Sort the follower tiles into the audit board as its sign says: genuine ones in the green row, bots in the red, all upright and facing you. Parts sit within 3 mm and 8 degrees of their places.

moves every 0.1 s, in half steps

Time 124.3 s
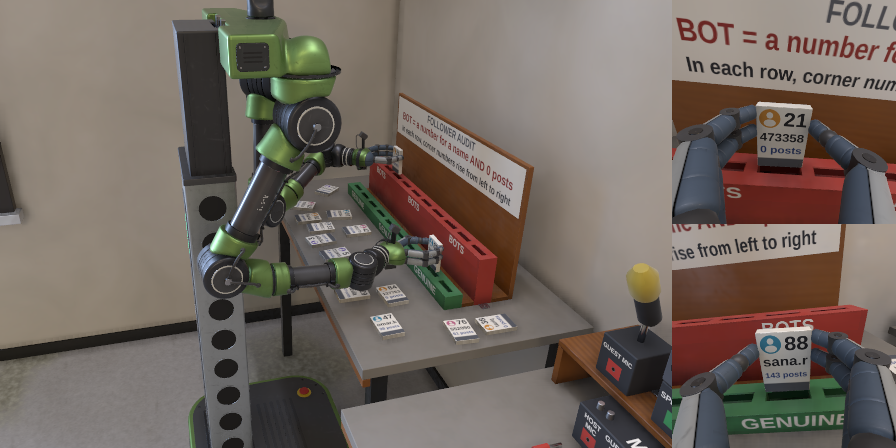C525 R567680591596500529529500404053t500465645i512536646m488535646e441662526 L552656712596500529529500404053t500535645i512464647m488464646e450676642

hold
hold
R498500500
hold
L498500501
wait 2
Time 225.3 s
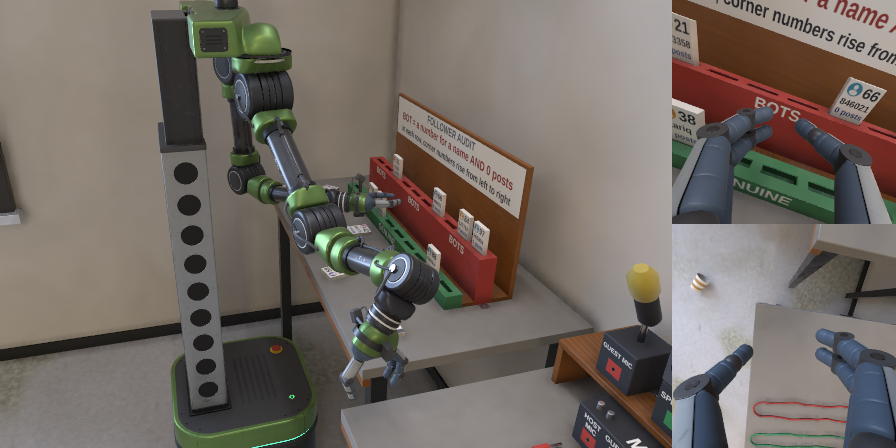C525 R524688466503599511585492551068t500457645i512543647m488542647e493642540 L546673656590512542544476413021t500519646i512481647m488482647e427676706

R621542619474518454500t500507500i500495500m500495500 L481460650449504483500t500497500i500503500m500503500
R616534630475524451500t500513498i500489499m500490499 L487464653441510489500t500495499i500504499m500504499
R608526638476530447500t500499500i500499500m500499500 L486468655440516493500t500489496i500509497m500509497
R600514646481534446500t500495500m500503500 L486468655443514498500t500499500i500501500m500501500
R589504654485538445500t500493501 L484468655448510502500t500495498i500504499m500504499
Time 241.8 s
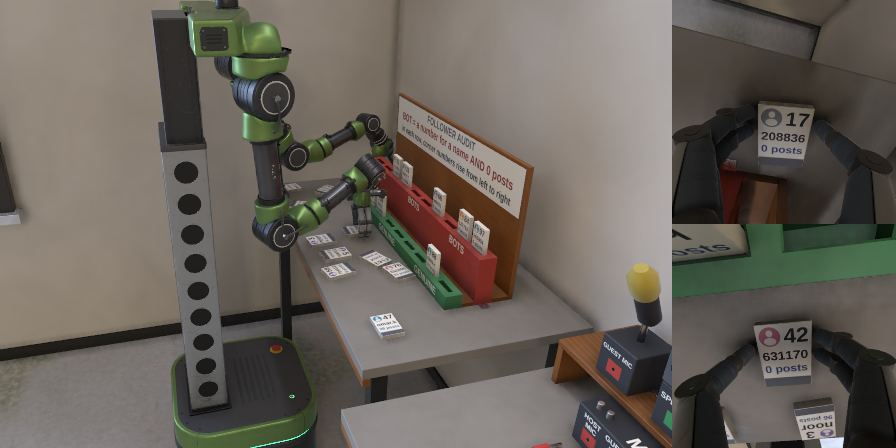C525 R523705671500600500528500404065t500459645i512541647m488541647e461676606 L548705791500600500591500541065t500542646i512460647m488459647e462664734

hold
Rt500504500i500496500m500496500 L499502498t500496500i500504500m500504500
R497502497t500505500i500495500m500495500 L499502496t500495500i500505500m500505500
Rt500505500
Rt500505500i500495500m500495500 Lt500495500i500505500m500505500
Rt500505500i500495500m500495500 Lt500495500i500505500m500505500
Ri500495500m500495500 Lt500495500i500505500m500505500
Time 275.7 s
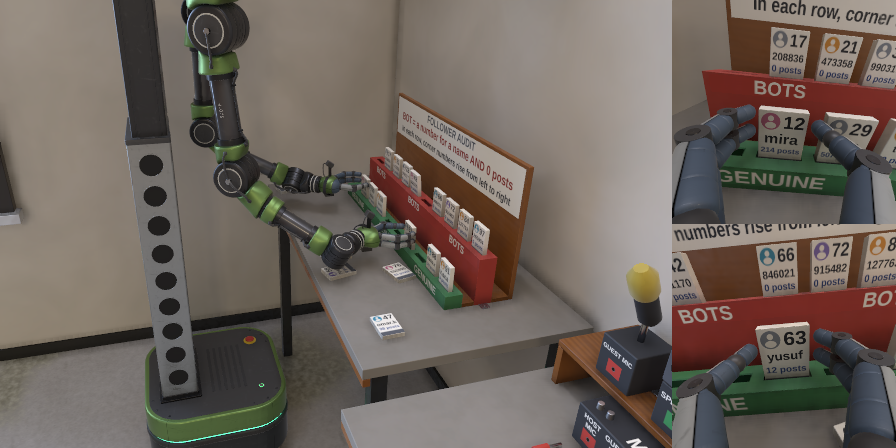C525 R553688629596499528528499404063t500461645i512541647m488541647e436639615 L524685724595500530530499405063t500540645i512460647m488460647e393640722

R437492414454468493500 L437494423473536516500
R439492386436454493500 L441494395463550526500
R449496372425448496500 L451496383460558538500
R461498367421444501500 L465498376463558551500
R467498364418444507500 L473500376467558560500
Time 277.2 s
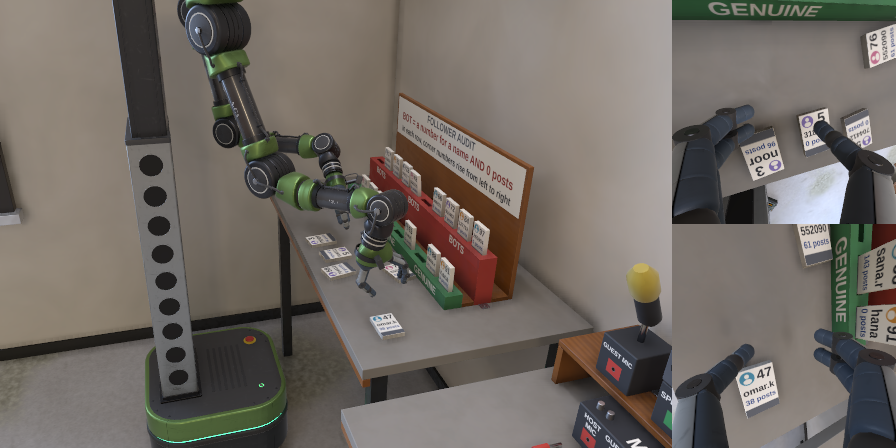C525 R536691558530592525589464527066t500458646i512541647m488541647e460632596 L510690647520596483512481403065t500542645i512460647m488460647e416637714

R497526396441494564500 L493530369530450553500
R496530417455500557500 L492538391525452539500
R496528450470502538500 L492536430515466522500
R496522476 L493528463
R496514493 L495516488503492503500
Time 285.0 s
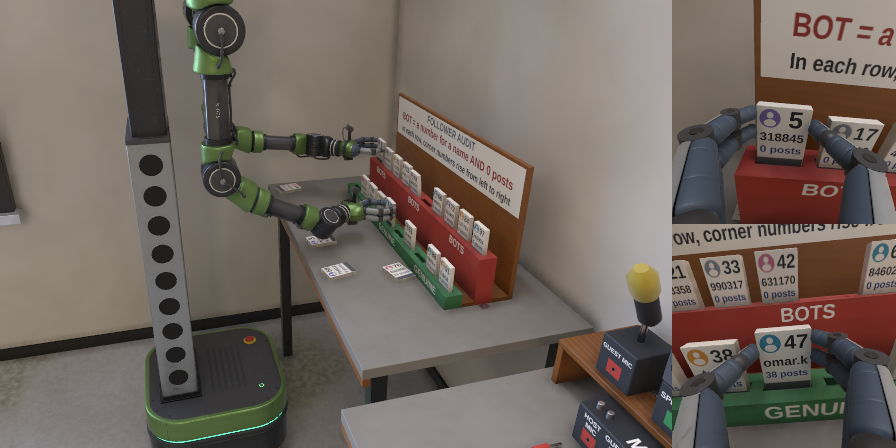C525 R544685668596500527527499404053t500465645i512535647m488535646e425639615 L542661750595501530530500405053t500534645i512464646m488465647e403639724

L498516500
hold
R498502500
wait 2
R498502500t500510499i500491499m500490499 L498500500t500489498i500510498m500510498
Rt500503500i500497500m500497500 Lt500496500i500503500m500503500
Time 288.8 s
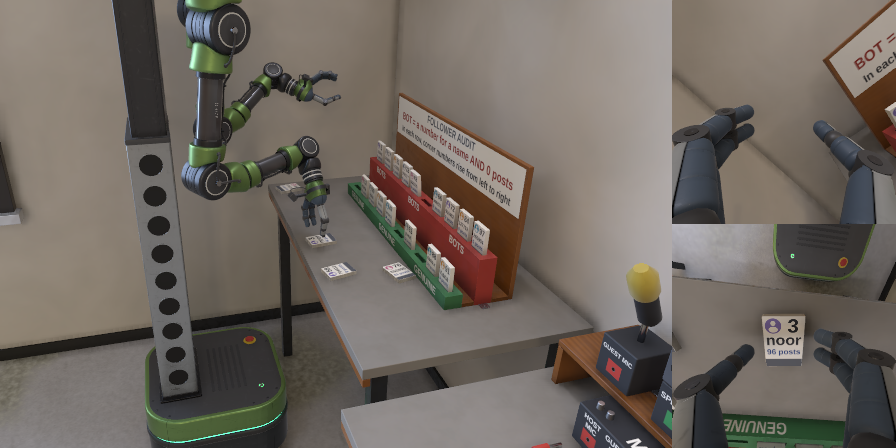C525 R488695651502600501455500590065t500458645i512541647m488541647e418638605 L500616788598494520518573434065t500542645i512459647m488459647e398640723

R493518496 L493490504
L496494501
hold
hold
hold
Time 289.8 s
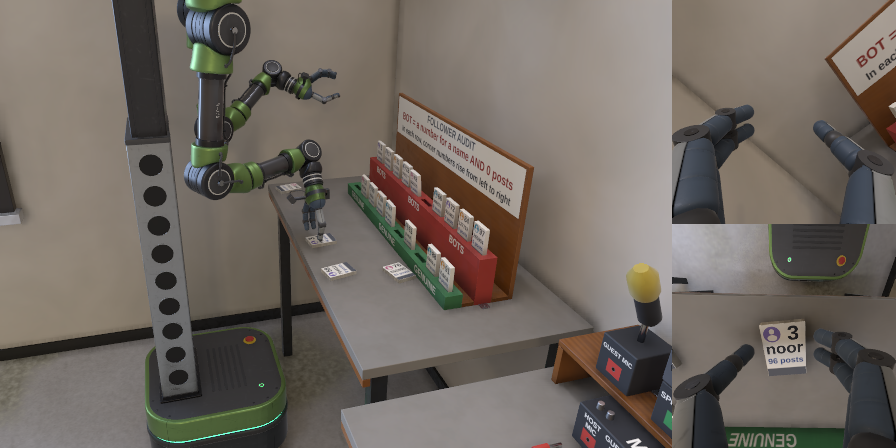C525 R487698650500600500460500592065t500458645i512541647m488541647e419638606 L500615789598494520517574435065t500542645i512459647m488459647e399640724

R502536499500500502500
R500534498
R499528498
R499520498
hold
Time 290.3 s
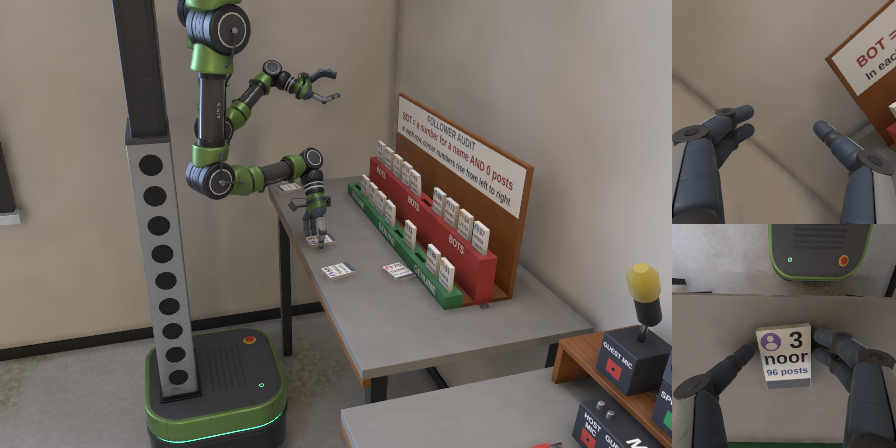C525 R488704650499600500460500592065t500458645i512541647m488541647e420639607 L500615789598494520517574435065t500542645i512459647m488459647e399640724

hold
R498502500
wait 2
Rt500505500i500495500m500495500
R500502500
Rt500505500
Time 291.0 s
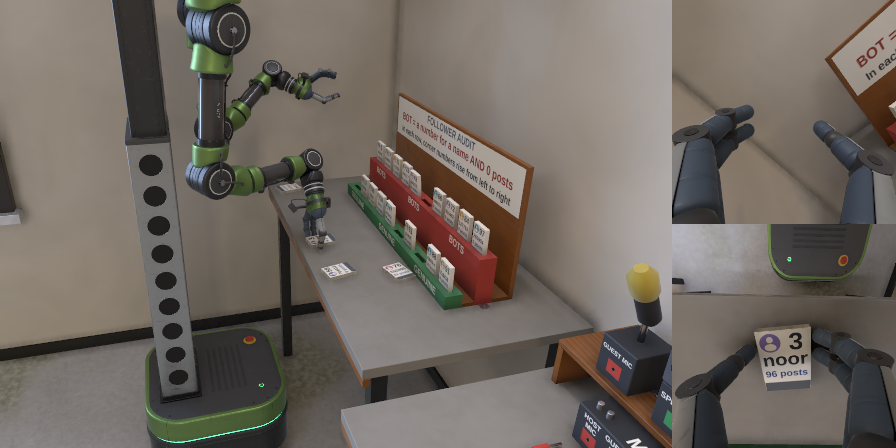C525 R488705650499600500460499592060t500461645i512538647m488539647e420639607 L500615789598494520517574435065t500542645i512459647m488459647e399640724

Rt500505500i500495500m500495500
Rt500505500i500495500m500495500
Rt500500501i500495500m500495500
Rt500504500i500497500m500497500
R499498498t500513497i500490498m500491498
R499484498t500522494i500485497m500485497
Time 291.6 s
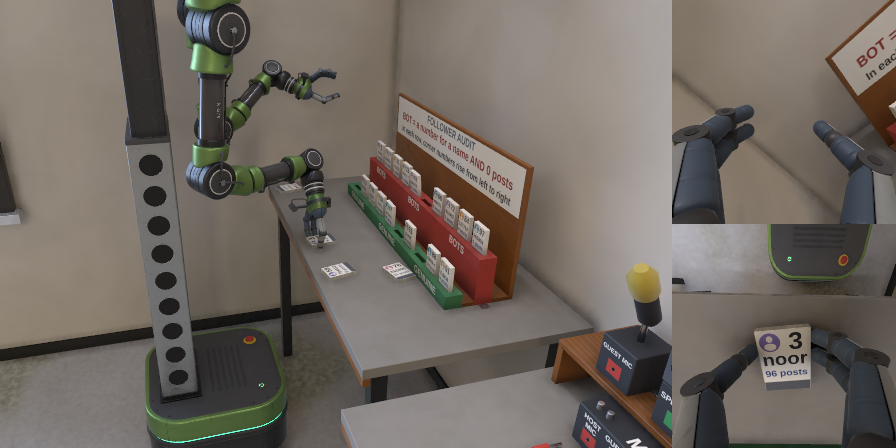C525 R488705650499600500460500592054t500465645i512536647m488536647e420639607 L500615789598494520517574435065t500542645i512459647m488459647e399640724

R499464504496496499500i500484497m500484497
R505430530481478493500t500519495
R510404558462460487500t500517496m500485497
R512400583449444481500t500516497i500485498m500486498
R511410597442436477500i500486498
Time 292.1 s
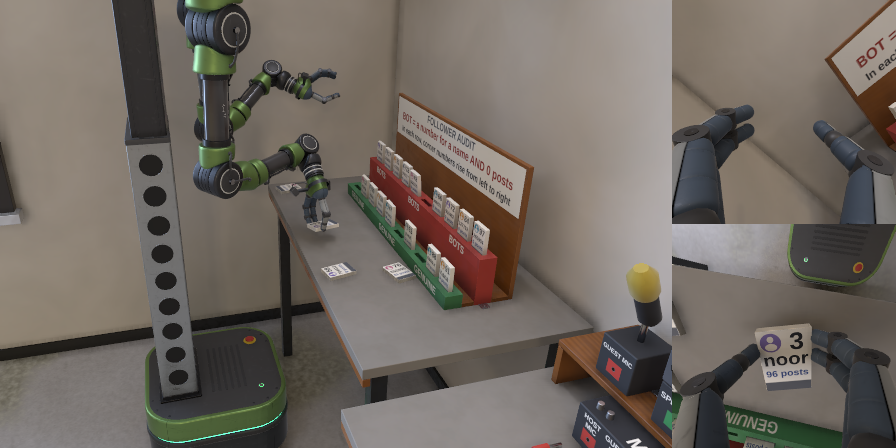C525 R490692657506599485446516582052t500466645i512536647m488536646e426639611 L500615789598494520517574435065t500542645i512459647m488459647e399640724

R510428603438434476500t500515497m500487498
R510440603436434476500
R508450603436432476500i500487498 L497498497
R510460601436432476500t500514497
R511468599436432476500
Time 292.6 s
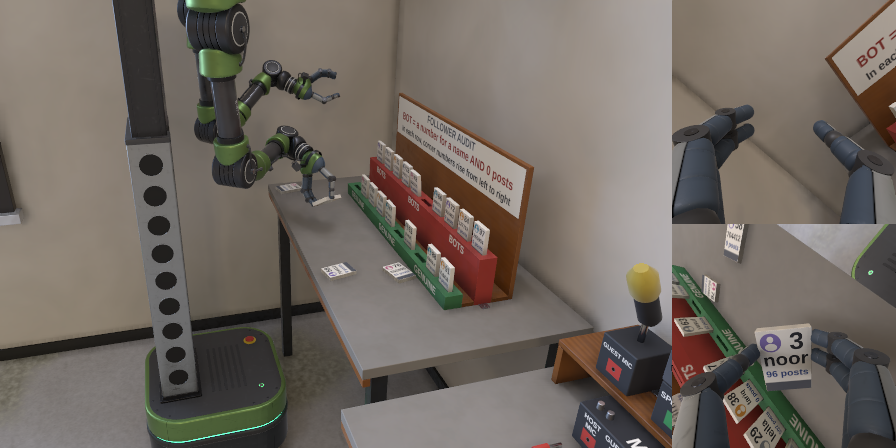C525 R493680677536581454423554534053t500466645i512536647m488536646e433639627 L500615789598494520517574435065t500542645i512459647m488459647e399640723

R511474599438432476500m500488498
R513478598438430476500
R513484598438430476500
R515488596436430476500
R518492595436430476500
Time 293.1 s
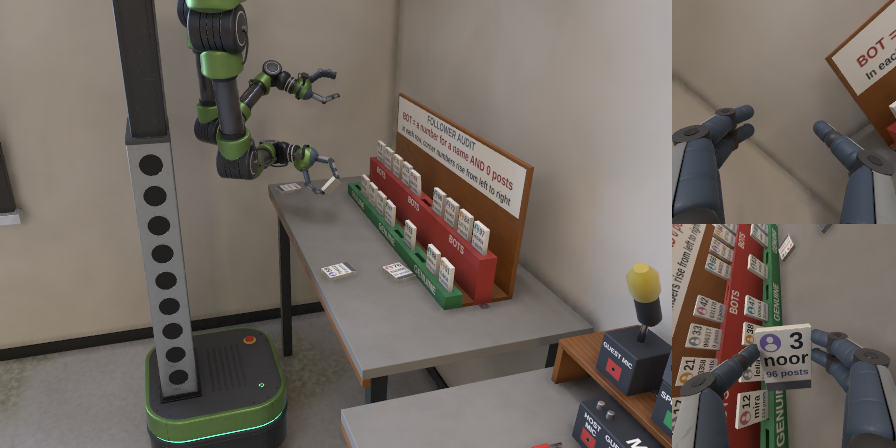C525 R497675697571549450432567471053t500466645i512536647m488536646e433637637 L499615789598494520517574435065t500542645i512459647m488459647e399640723

R520496595436430476500
R524500594438430476500
R528504595437430478500
R532506596437430478500
R536510595437430478500
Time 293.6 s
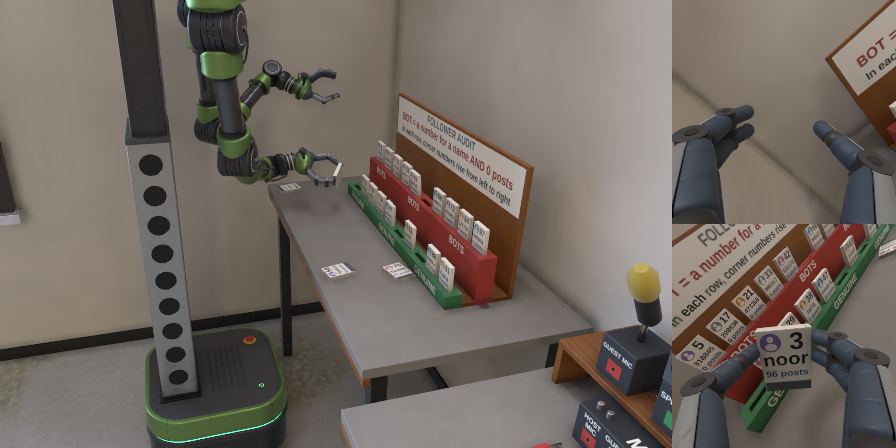C525 R502674717595518475469550419053t500466645i512536647m488536646e433637639 L499615789598494520517574435065t500542645i512459647m488459647e399640723

R543514595435428478500
R552518597435430478500
R561526595437432478500
R568532585447442483500
R570538567458456488500
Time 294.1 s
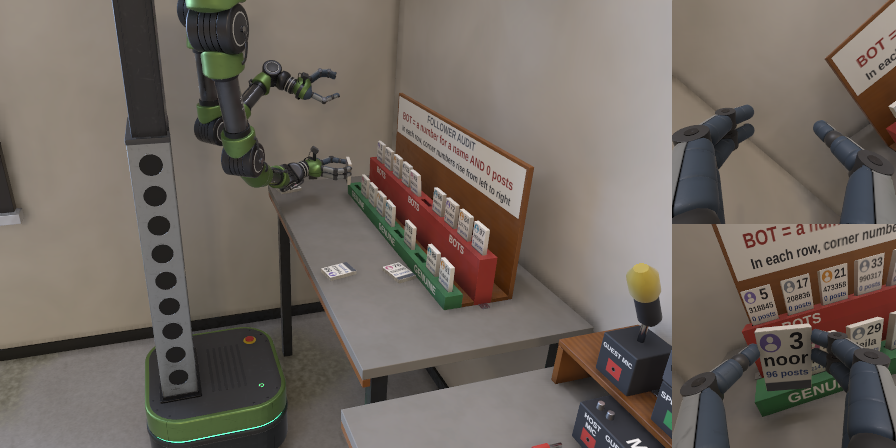C525 R512676739598500517517512402053t500466645i512536647m488536646e437636640 L499615789598494520517574435065t500542645i512459647m488459647e399640723

R558534541473472493500
R540524520
R521514507
hold
hold
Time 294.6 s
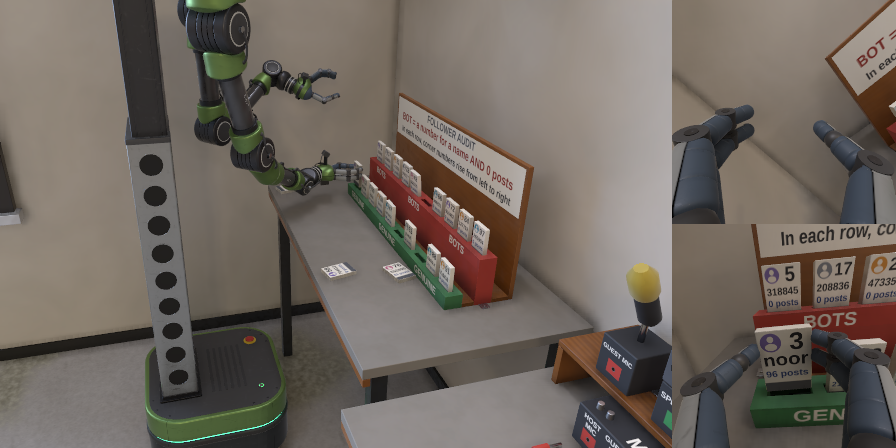C525 R520681745596500529529499404053t500466645i512536647m488536646e443634645 L500615789598494520517574435065t500542645i512459647m488459647e399640723

hold
hold
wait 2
R501496496
hold
hold
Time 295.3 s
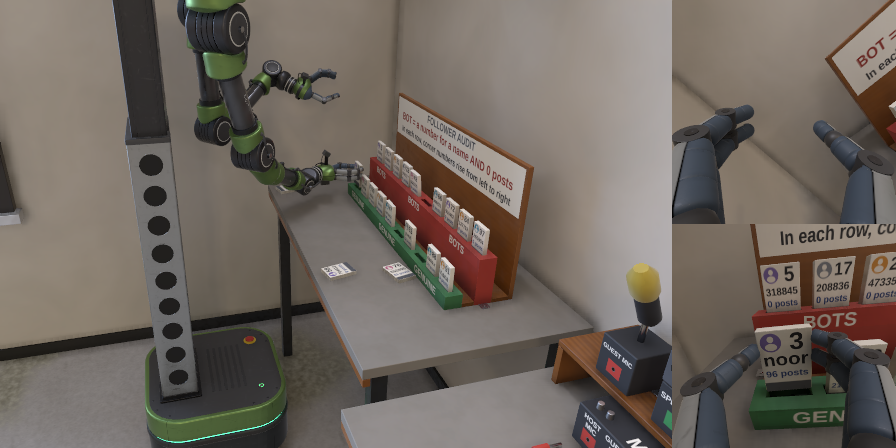C525 R521681744596500529529500404053t500466645i512536647m488536646e443634645 L500615789598494520517574435065t500542645i512459647m488459647e399640723

R499498496
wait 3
R498506500500502500500
R498514500502504499500
R498522500
R499528498
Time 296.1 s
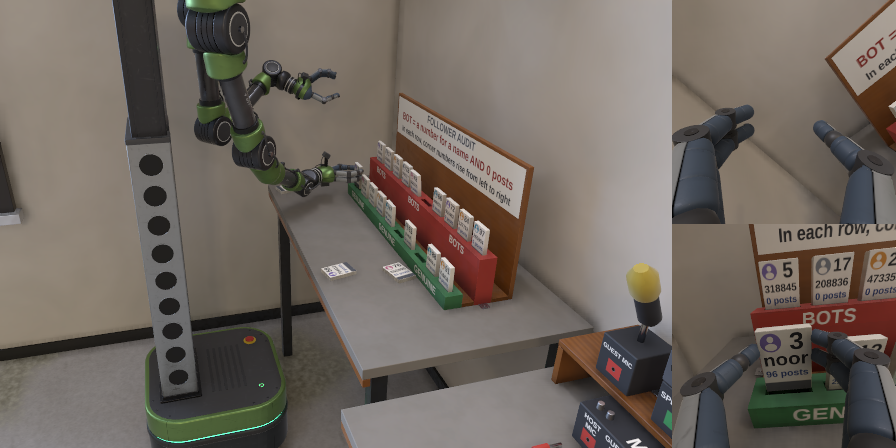C525 R521683744596499528528500404053t500466645i512536647m488536646e444633648 L499615789598494520517574435065t500542645i512459647m488459647e399640723

R499526498500502500500
R499522498
R499514498
hold
hold
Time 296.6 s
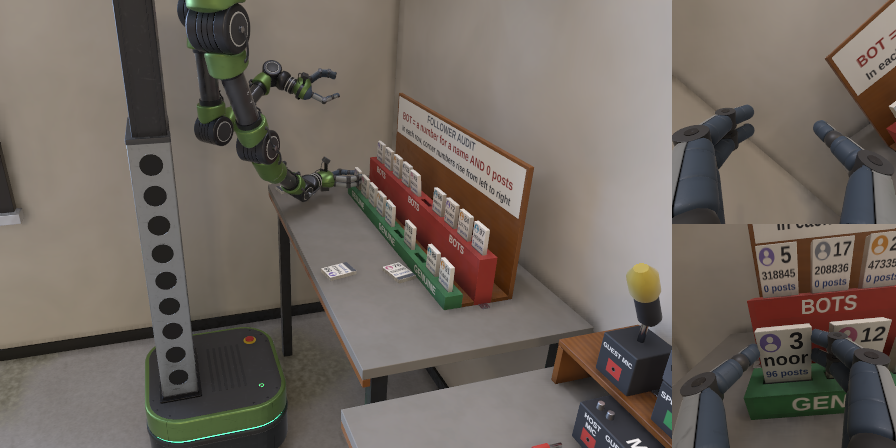C525 R521688744596499527527500404053t500466645i512536647m488536647e446631653 L500615789598494520517574435065t500542645i512459647m488459647e399640723

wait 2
R499500498t500511498i500490498m500491498
Rt500504500i500497500m500497500
Rt500499500i500501500m500501500
R497498497t500498500i500502500m500502500
R483496494t500497500i500503500m500503500
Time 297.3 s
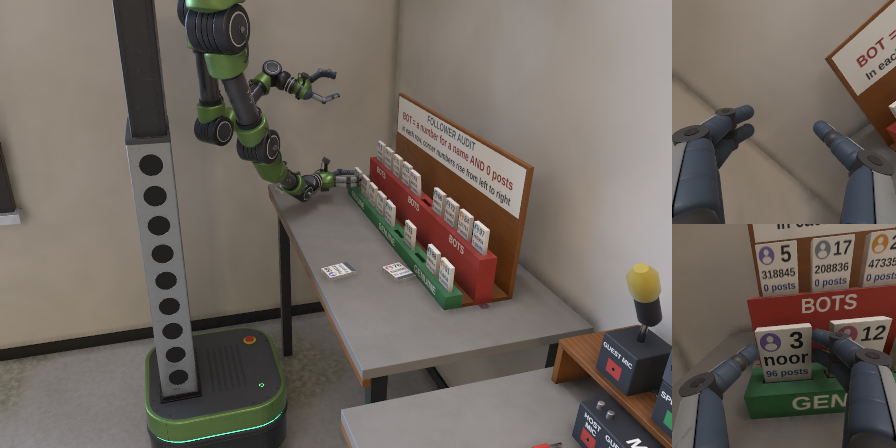C525 R520688744596499527527500404057t500464645i512538647m488538647e446631653 L499615789598494520517574435065t500542645i512459647m488459647e399640723

R467496494499498504500t500496500i500504500m500504500
R441502523501490521500t500495500
R422510557500480541500i500502500m500502500
R414518590497472561500
R412524606492468576500
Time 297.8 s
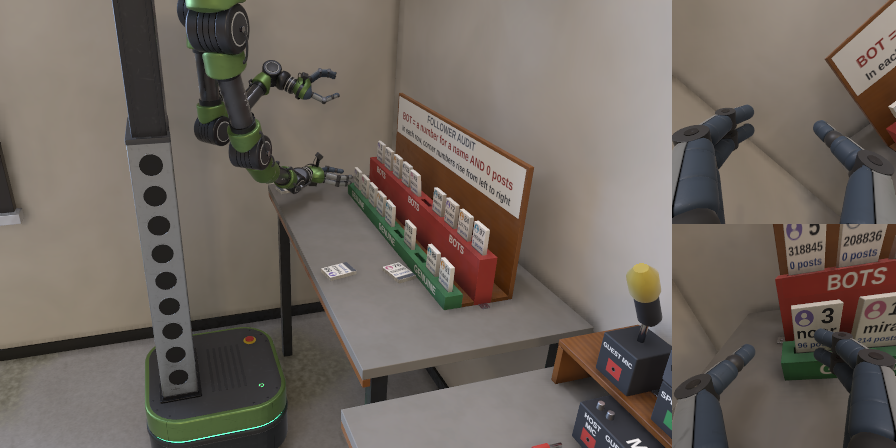C525 R508690754591521537536507407065t500459645i512541647m488541647e441634648 L499615789598494520518574435065t500542645i512459647m488459647e399640723

R411524604484470583500
R410522591477474585500
R404516571471478585500
R401510552463482584500
R393502531457484582500
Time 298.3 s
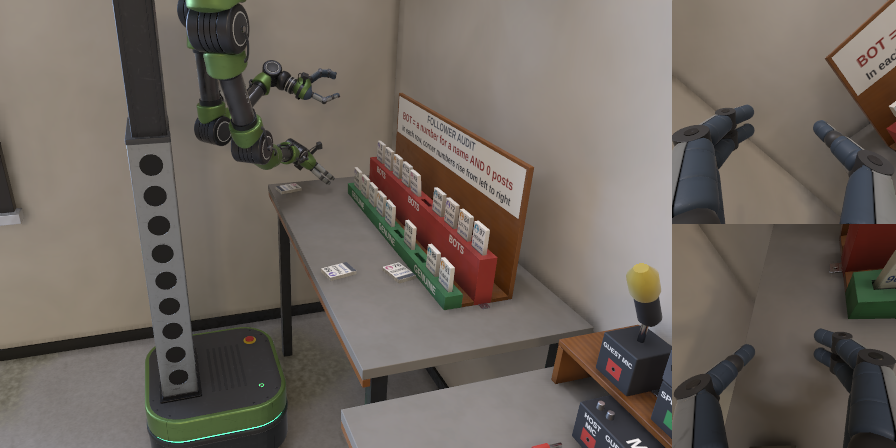C525 R490696770557572541545515412065t500459645i512541647m488541647e441632653 L500615789598494520517574435065t500542645i512459647m488459647e399640723

R389496514452484579500
R386488493448486578500
R387484474443486573500
R397490456444488562500
R415498450448490551500
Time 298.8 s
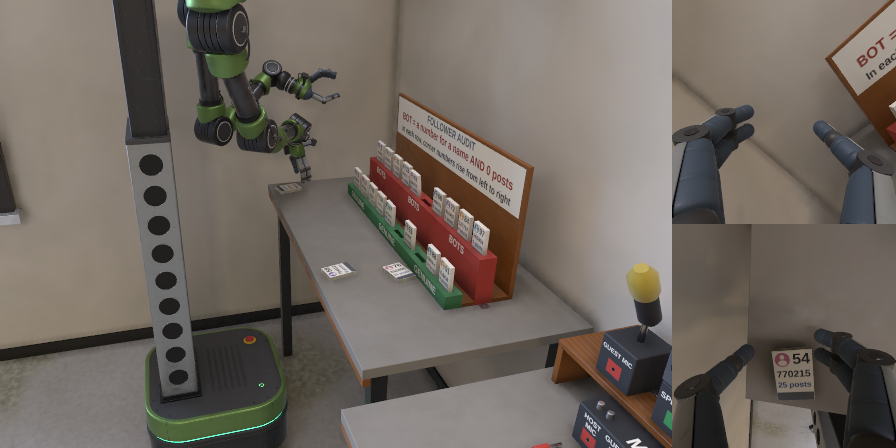C525 R467695768511599512547505412065t500459645i512541647m488541647e444626663 L500615789598494520517574435065t500542645i512459647m488459647e399640723

R442508459463494532500
R469512474
R487512486
R495506495497500503500
hold
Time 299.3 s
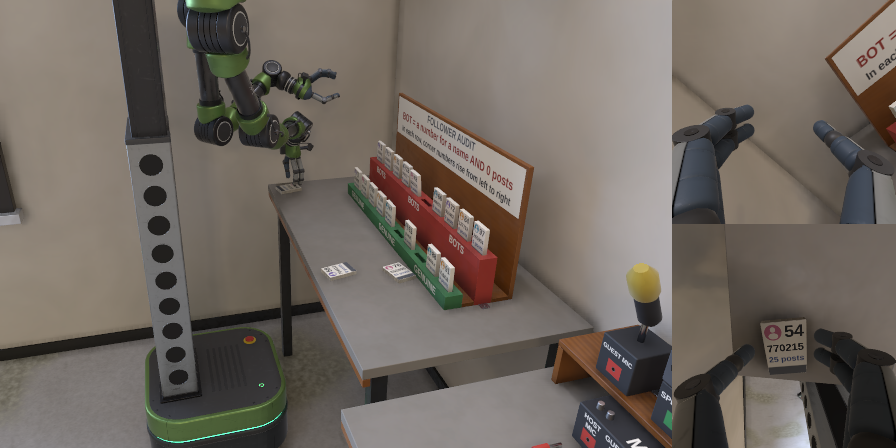C525 R461698763501600500549500413065t500459645i512541647m488541647e445624667 L500615789598494520517574435065t500542645i512459647m488459647e398640723

hold
hold
hold
hold
hold
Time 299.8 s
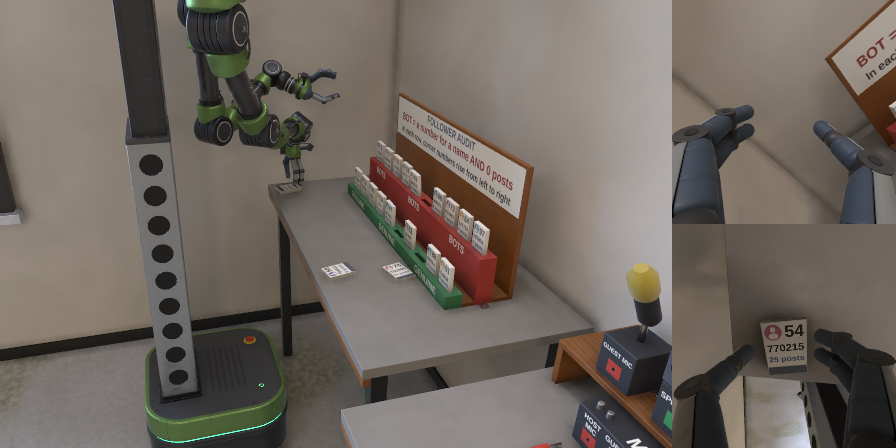C525 R461698763500600500549500413065t500459645i512541647m488541647e445623667 L500615789598494520517574435065t500542645i512459647m488459647e399640723

hold
R500512498
R502526499
R502534499502502500500
R500534498
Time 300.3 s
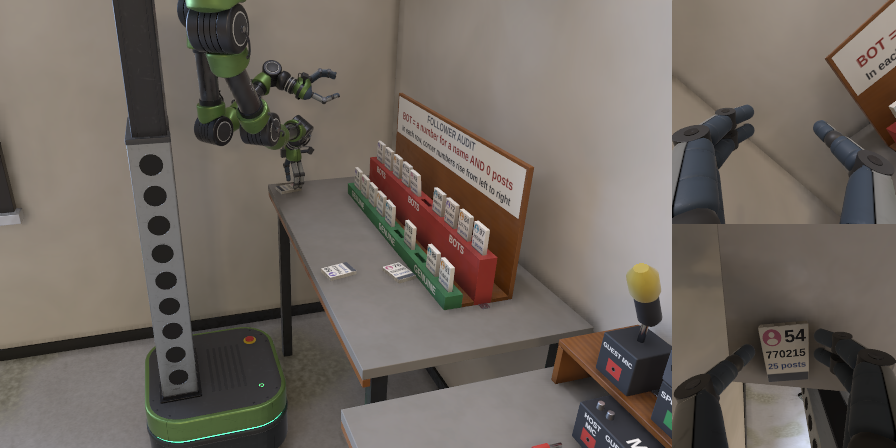C525 R462702763500600500548500412065t500459645i512541647m488541647e446623668 L500615789598494520517574435065t500542645i512459647m488459647e398640723

R500528498
R499518498500500500500
R499510498
hold
hold
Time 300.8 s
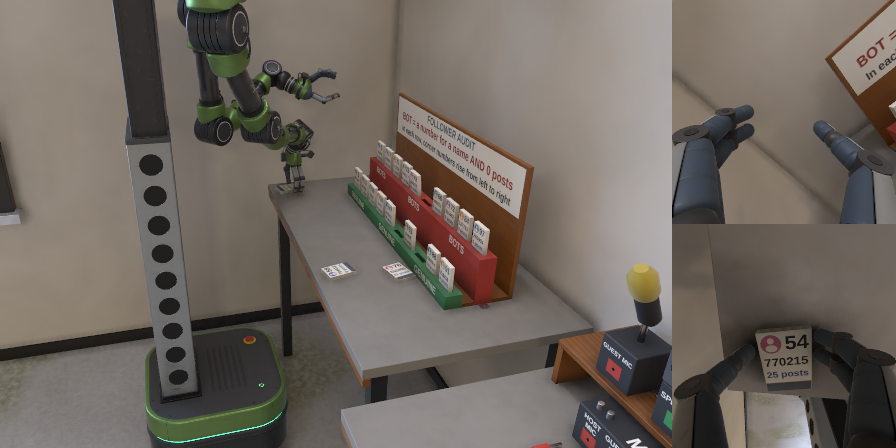C525 R462705764500600500548500412065t500459645i512541647m488541647e446622670 L499615789598494520517574435065t500542645i512459647m488459647e399640723

hold
hold
hold
hold
hold
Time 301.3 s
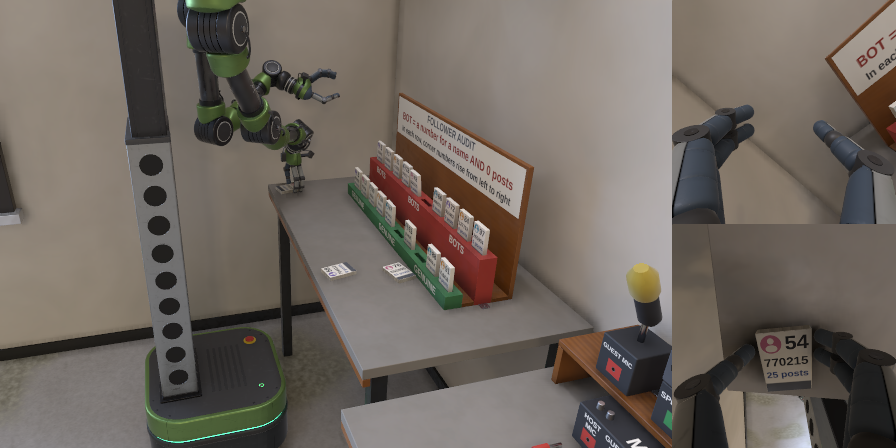C525 R462705764500600500548500412065t500459645i512541647m488541647e446621670 L499615789598494520517574435065t500542645i512459647m488459647e399640723

Rt500505500i500495500m500495500
hold
Rt500505500
R497500497t500505500i500495500m500495500
Ri500495500m500495500
Rt500500501i500495500m500499500
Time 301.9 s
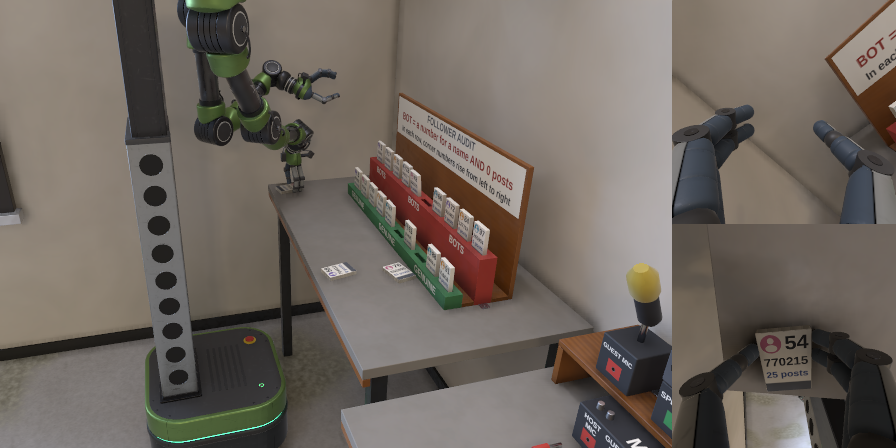C525 R462705763500600500548500412055t500464645i512537647m488537647e446621670 L500615789598494520517574435065t500542645i512459647m488459647e399640723

Rt500501500i500499500
R499498498t500510498i500493499m500493499
R499484498502500500500t500519496i500487498m500486498
R499468498504498499500t500523494i500483497m500482497
R486448497520488495500t500520495i500484497m500483497
R478434488538478489500t500518495
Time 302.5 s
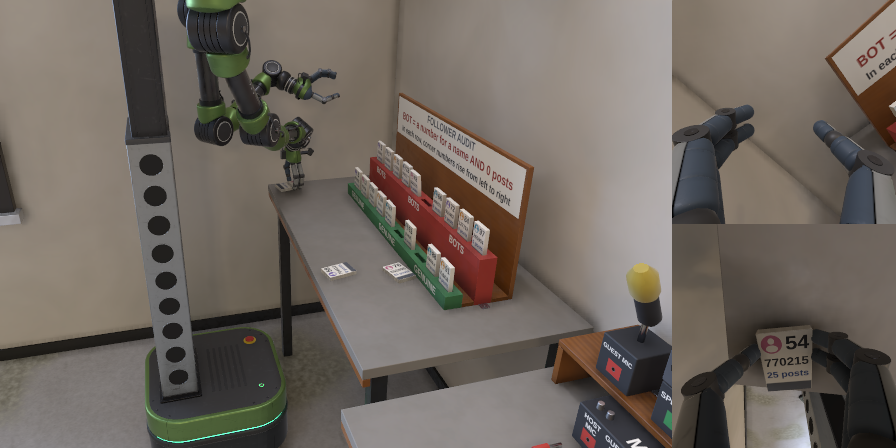C525 R461701764501600503549502413052t500467645i512536647m488536647e445624667 L500615790598494520517574435065t500542645i512459647m488459647e398640723

R480428462554468480500t500517496i500485497m500485497
R496426431564462475500t500515497i500486498
R522434394565464469500i500487498m500486498
R545446367562468466500t500514497
R563458351556478464500m500487498
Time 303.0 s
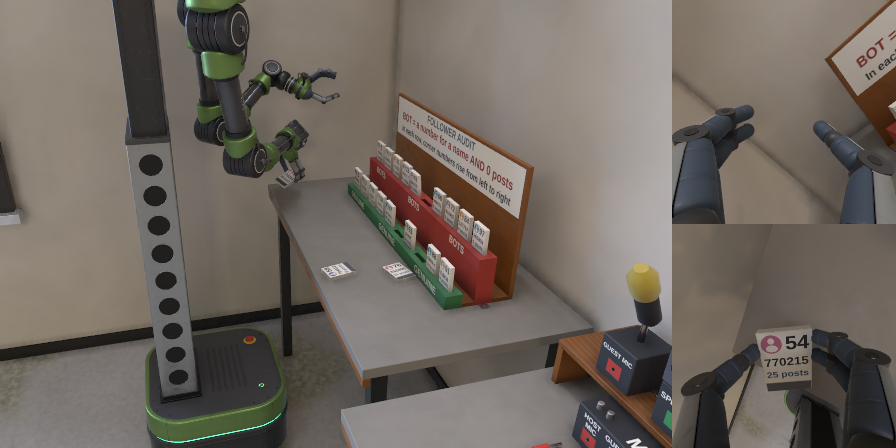C525 R463688751512590542570523432053t500466645i512536647m488536647e437638635 L499615789598494520517574435065t500542645i512459647m488459647e399640723

R573468347550488465500i500488498
R579476346544498465500
R582482349539506466500
R588486353533514467500
R591488356531522466500
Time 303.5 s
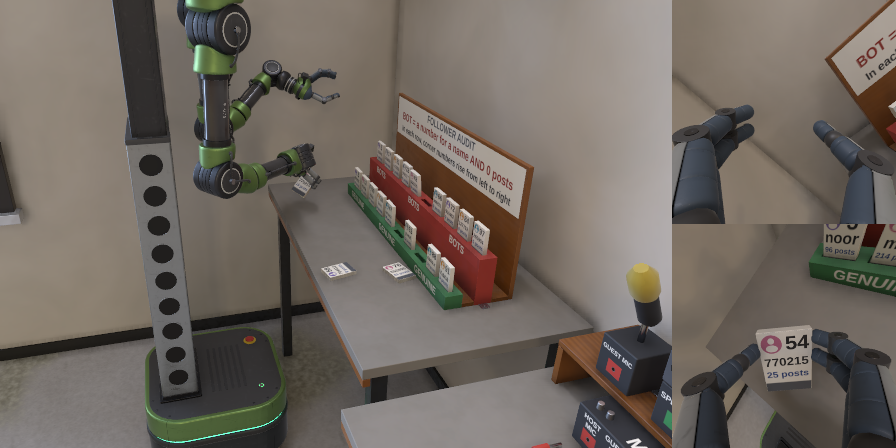C525 R479683722529569567577525442053t500466645i512536647m488536647e423639608 L500615789598494520517574435065t500542645i512459647m488459647e399640723

R594488358527528467500
R598488359525534467500
R600488362521538466500
R601488364519542465500
R601488364517544465500
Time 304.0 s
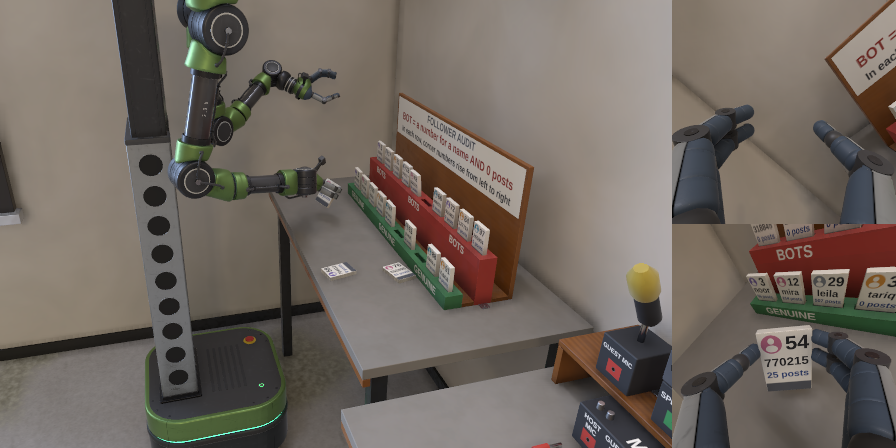C525 R499680695556548568568519430053t500466645i512536647m488536647e407636604 L500615789598494520517574435065t500542645i512459647m488459647e399640723

R601488364513546464500
R602488362511546464500
R602488362509546463500
R602490362506546460500
R605492365504544460500
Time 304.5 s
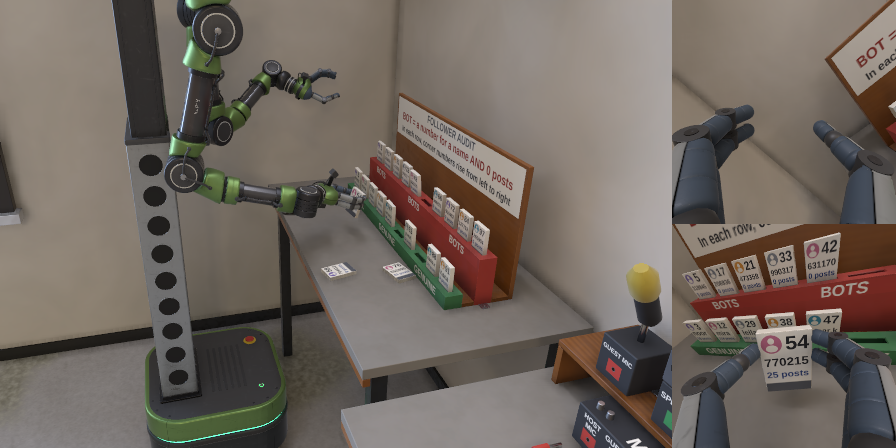C525 R520677668583525550549511414053t500466645i512536647m488536647e402635612 L500615789598494520517574435065t500542645i512459647m488459647e399640723

R613500375500540457500
R623508392500536459500
R623520425498526467500
R613528458497516477500
R584526484
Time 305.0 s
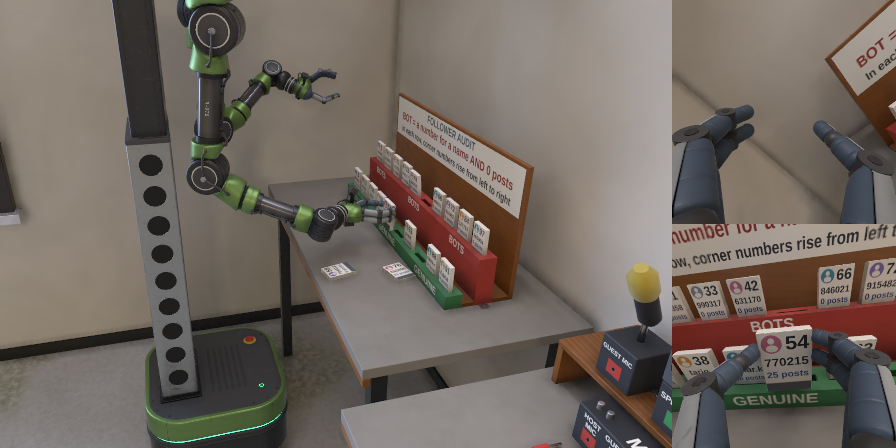C525 R543678649595502531531501405053t500466645i512536647m488536647e419639617 L500615789598494520517574435065t500542645i512459647m488459647e399640723

R552520496
R525512500
hold
hold
hold
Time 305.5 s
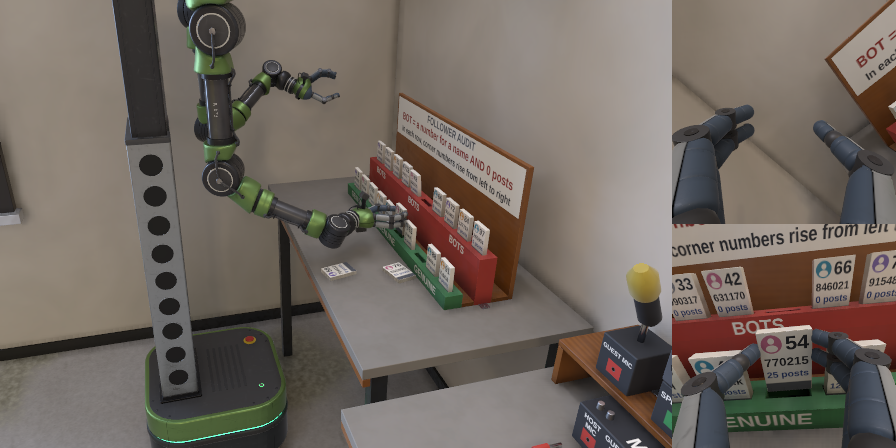C525 R550681648595500530530500405053t500466645i512536647m488536647e427640616 L499615789598494520517574435065t500542645i512459647m488459647e399640723

hold
hold
hold
R498498501
hold
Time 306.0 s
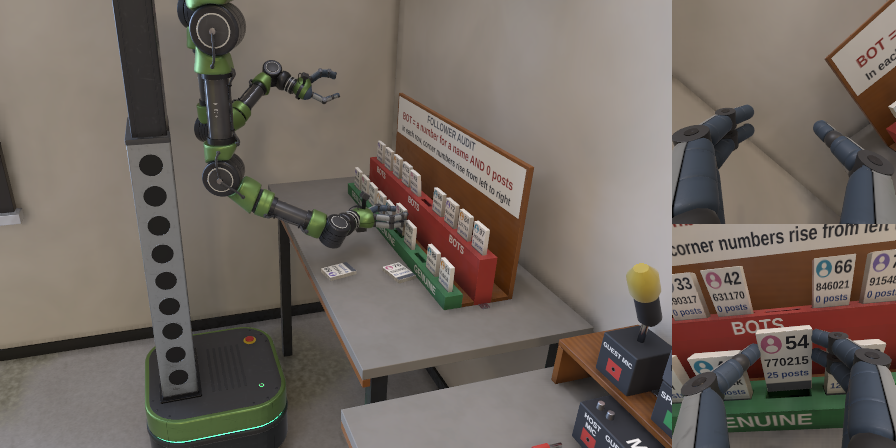C525 R550681649595501530530500405053t500466645i512536647m488536647e427640616 L500615789598494520517574435065t500542645i512459647m488459647e399640723

hold
hold
R498500500
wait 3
R496504499500502498500
R494512499500504498500
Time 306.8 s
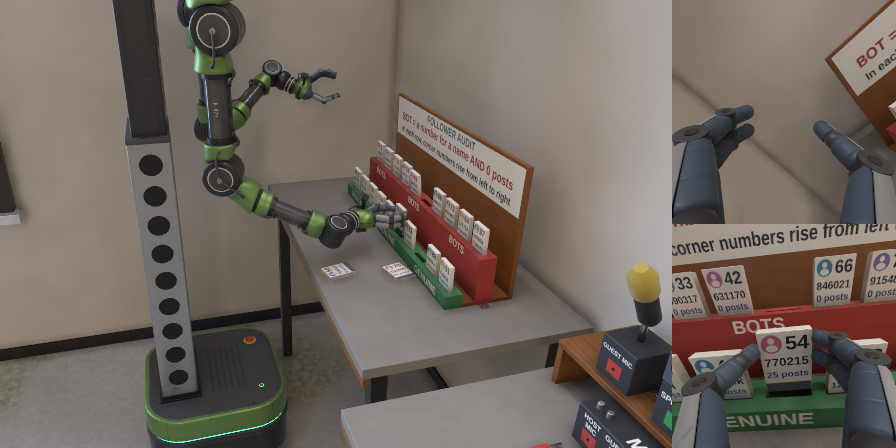C525 R550682649596500529529500404053t500466645i512536647m488536647e427640616 L500615789598494520517574435065t500542645i512459647m488459647e399640723

R494520499
R496526499
R498526500
R498524500
hold
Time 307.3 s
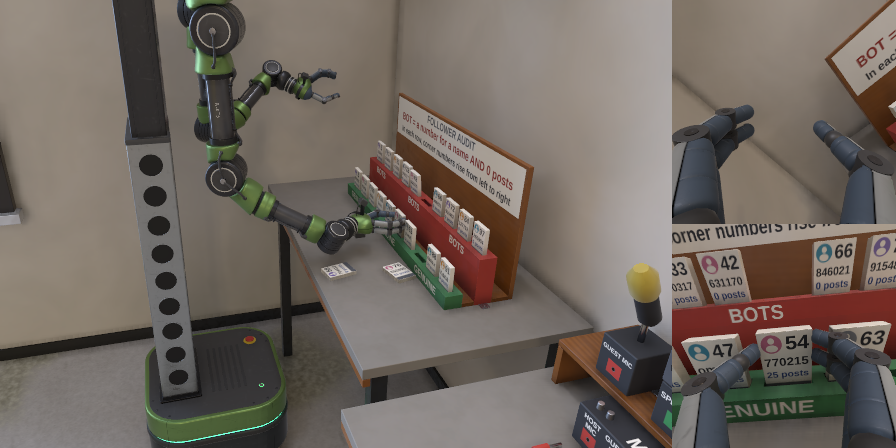C525 R550687649596500528528500404053t500466645i512536647m488536647e429640616 L500615789598494520517574435065t500542645i512459647m488459647e399640723

hold
R498502500
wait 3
R498502500t500507499i500494499m500493499
Rt500501500i500499500m500499500
Rt500498500i500501500m500502500
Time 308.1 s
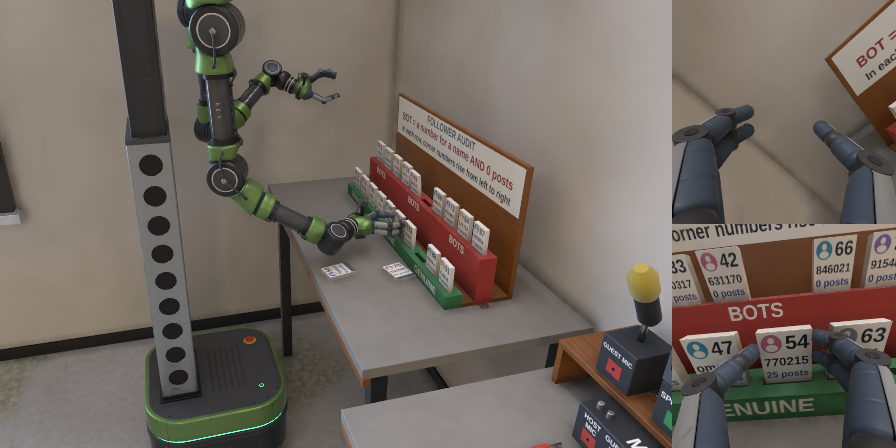C525 R550687649596500528528500404055t500465645i512537647m488537647e429640616 L500615789598494520517574435065t500542645i512459647m488459647e399640723

R497500497t500497500i500503500m500503500
R483498494t500496500i500504500m500504500
R466494488497498497500t500494500i500505500m500504500
R457492473477490484500i500502500m500502500
R454496460456478471500
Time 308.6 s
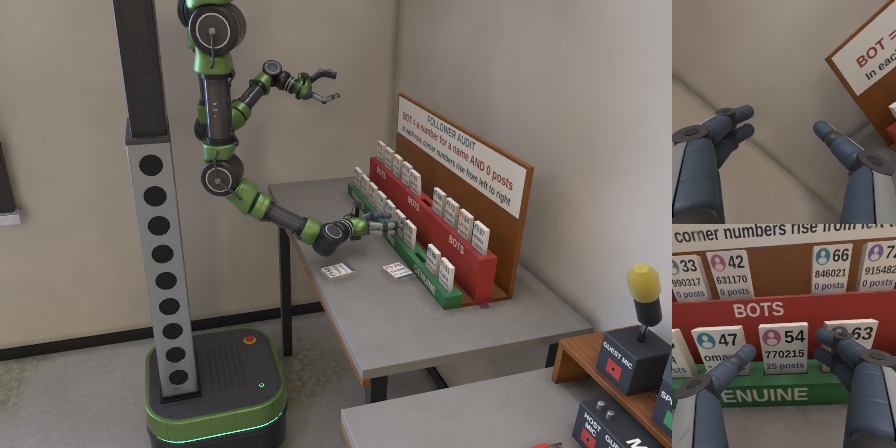C525 R545687647595498531531493405065t500459645i512542647m488541647e426640617 L500615789598494520517574435065t500542645i512459647m488459647e399640723

R465498450440468460500
R477502449430462456500
R488500450429460454500
R493500451427458453500
R497500452427456455500
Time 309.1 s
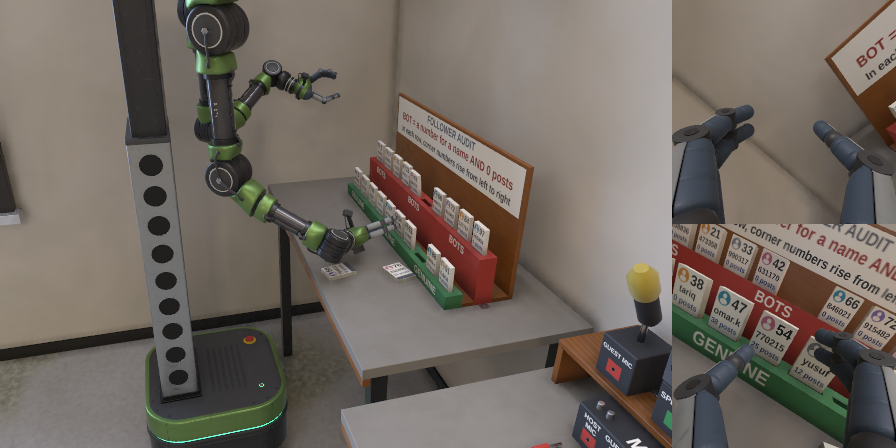C525 R541687638581491557542441431066t500458645i512541647m488541647e430640616 L500615789598494520517574435065t500542645i512459647m488459647e399640723

R501498453427456455500
R503498453427454455500
R505498454428452458500
R509496455428450460500
R511496455427450462500
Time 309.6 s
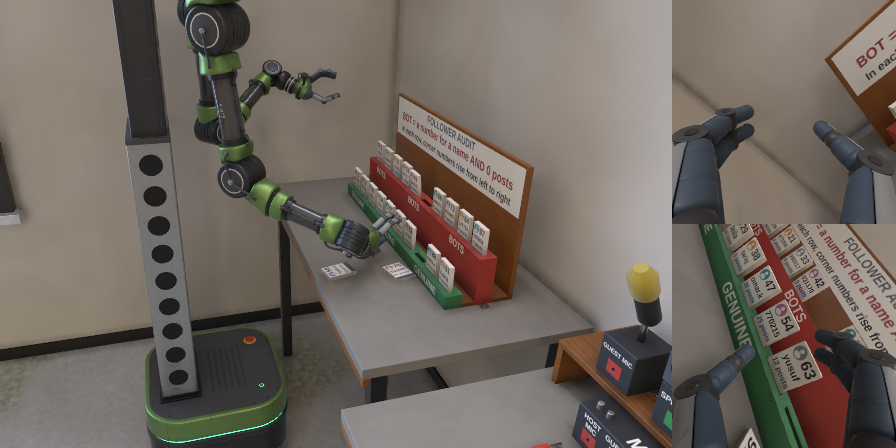C525 R542687629557505582532407483066t500458645i512541647m488541647e439639612 L500615789598494520517574435065t500542645i512459647m488459647e399640723

R510498457427450463500
R512496460426448465500
R512496460425448469500
R514496460423448471500
R514498460422448475500
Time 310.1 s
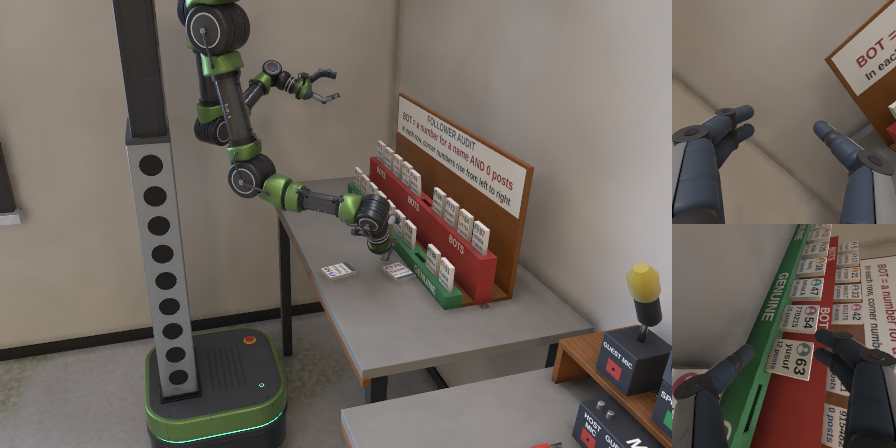C525 R544687621531540586506409540066t500458645i512541647m488541647e447638610 L500615789598494520517574435065t500542645i512459647m488459647e399640723

R515498463421448477500
R515500463420448480500
R515500463419450484500
R515504465417452488500
R515506465416454492500
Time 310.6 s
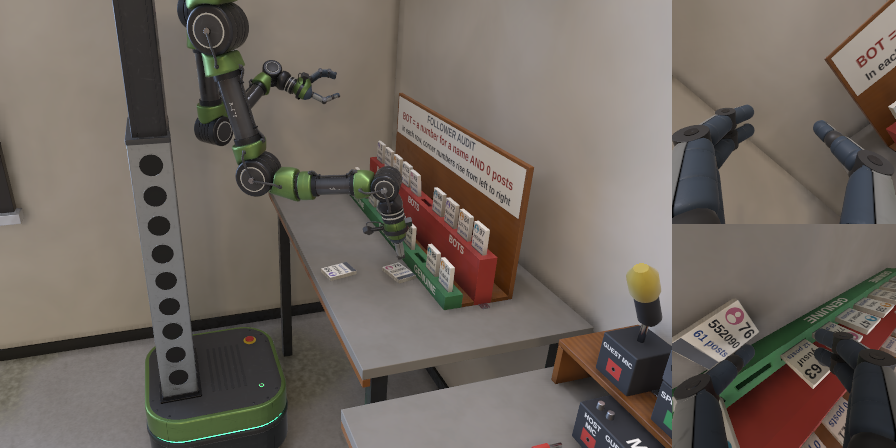C525 R546689613511579560475444579066t500458645i512541647m488541647e451637611 L500615789598494520517574435065t500542645i512459647m488459647e399640723

R514510466414456497500
R514514466414458499500
R514526466415464504500
R512534470422470506500
R507534479446480503500
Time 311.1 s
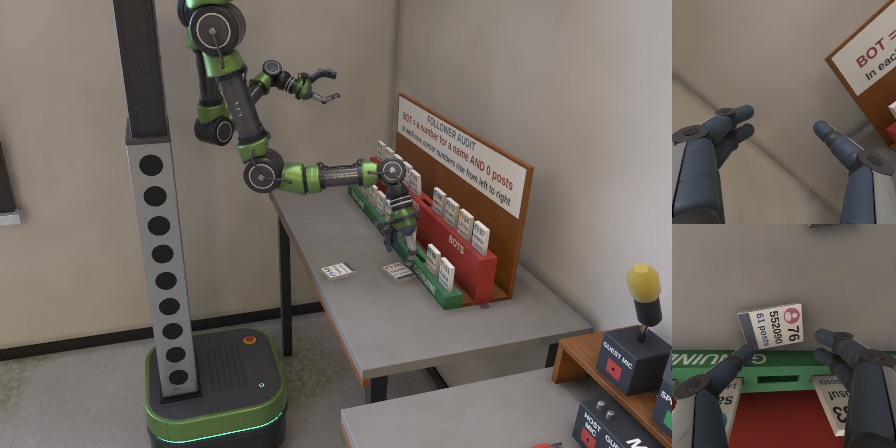C525 R549695606500600509453492588066t500458645i512541647m488541647e454636616 L500615789598494520517574435065t500542645i512459647m488459647e399640723

R503528488468488503500
R499518494
hold
hold
hold
hold
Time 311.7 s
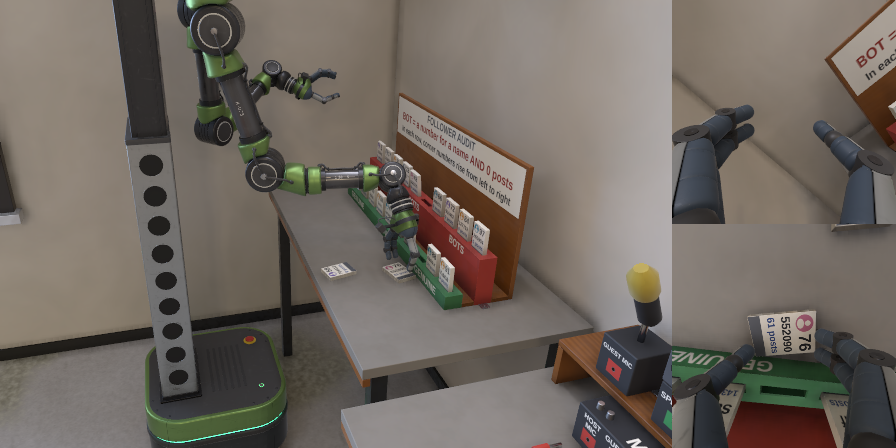C525 R549698605499600500450500586066t500458645i512541647m488541647e455636617 L500615789598494520517574435065t500542645i512459647m488459647e399640723

R495514497500502498500t500491500i500508500m500508500
R494526492501502496500t500486500i500513500m500513500
R494536492t500488500
R495536495
R497530497
